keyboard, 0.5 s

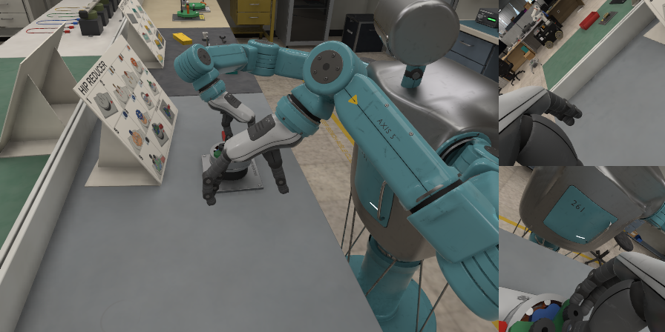R -13 458 735, 0 100 0, 95 0 -32, 16, tips 15 31 124, 23 63 125, 6 61 124. L 9 349 417, -1 100 0, 99 1 17, 96, tips 15 12 123, 21 -106 124, 4 -106 125. Base. Camera 1409, 2 58 81, 100 -3 0

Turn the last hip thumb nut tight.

R> f1 e39 x16 thumb 0 1 0 index 1 -1 0 middle 0 -1 -1
